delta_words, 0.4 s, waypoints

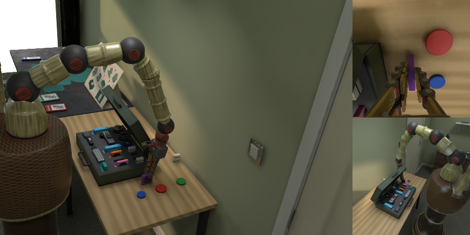R -17 1143 1470, -21 97 -10, 47 1 -88, 12. Base. Camera 1209, 5 48 87, 99 -10 0

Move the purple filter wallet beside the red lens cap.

R down 3 near 2 tipaway 0 close 5 B500500500
